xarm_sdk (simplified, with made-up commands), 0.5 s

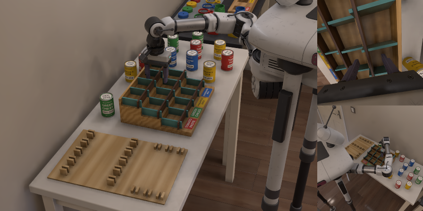R 707 20 99, 1 0 -100, 96 29 0, 64. Base. Camera -276 1234 1056, 51 -64 -57, -79 -61 -3
arm.set_servo_cartesian([707.4, 20.1, 99.2, 179.7, 0.2, 106.7])
arm.set_gripper_position(494)
base.move(0.0, 0.0, 0.0)

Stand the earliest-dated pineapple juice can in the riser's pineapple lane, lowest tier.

arm.set_servo_cartesian([698.5, -4.7, 145.9, 179.7, 0.1, 109.7])
base.move(-0.2, -0.2, 0.0)
